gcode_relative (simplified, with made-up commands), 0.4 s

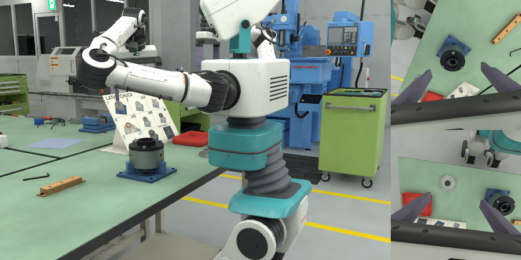R 326 -260 1172, 0 0 -100, 0 100 0, 128. L 376 148 1115, 18 -26 -95, 73 68 -5, 128. Base. Camera -457 1191 1256, 49 -85 -20, -86 -50 0

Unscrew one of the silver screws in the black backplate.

T2 G91 G1 X11.0 Y-29.3 Z-56.6 A7.7 B6.6 C-0.2 S128.0
